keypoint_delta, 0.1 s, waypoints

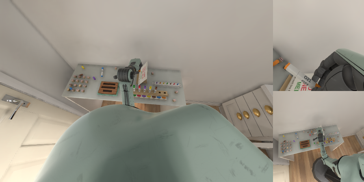R 9 562 483, 34 90 27, 8 -31 95, 9, tips 19 41 149, 31 70 149, 8 69 150, -13 51 67. Base. Head -33 62. Camera 739, 0 88 47, 100 0 0

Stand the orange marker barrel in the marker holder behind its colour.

R546458475535463560521465540t502521493i498490497m499490495r500500500 B500500500 E502500
